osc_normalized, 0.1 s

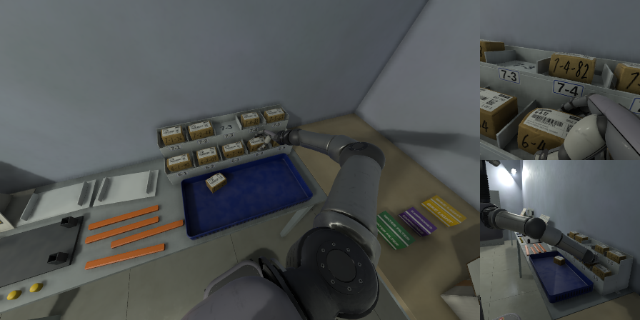R 560 -383 112, 24 66 -71, 97 -24 10, 57, tips 12 4 105, 18 73 105, 3 74 106, -10 74 102. Base. Head -29 52. Camera 116 -39 686, 54 -30 -79, -49 -87 0

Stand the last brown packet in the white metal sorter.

[-0.008, 0.000, 0.086, 0.000, 0.000, 0.000, -0.42, 0.000, 0.000, 0.000, 0.000, 0.000, 0.000, 0.000, 0.000, 0.000, 0.000, 0.000, 0.000, 0.000, 0.000, 0.000, 0.000, 0.000]
